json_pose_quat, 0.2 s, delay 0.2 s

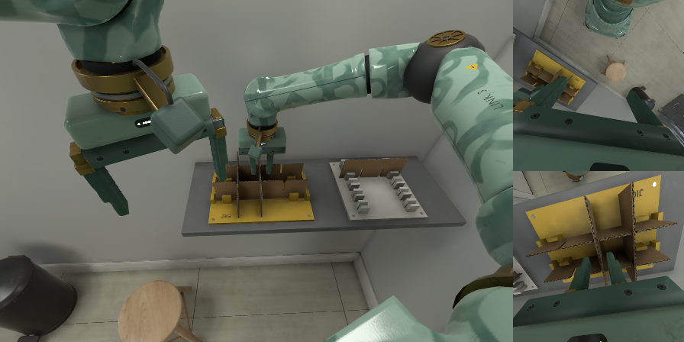R 528 -241 96, 0 0 -100, 39 92 0, 30. L 348 -26 327, 0 0 -100, 0 100 0, 110. Base. Camera 135 -35 545, 62 -31 -72, -44 -90 0
{"right": {"position": [0.528, -0.241, 0.096], "rotation": [0.002, 0.200, 0.980, 0.001], "gripper": 0.030}, "left": {"position": [0.348, -0.026, 0.327], "rotation": [0.001, 0.000, -1.000, 0.000], "gripper": 0.110}, "base": [0.000, 0.000, 0.000]}

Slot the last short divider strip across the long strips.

{"right": {"position": [0.509, -0.302, 0.128], "rotation": [0.003, 0.051, 0.999, 0.002]}}
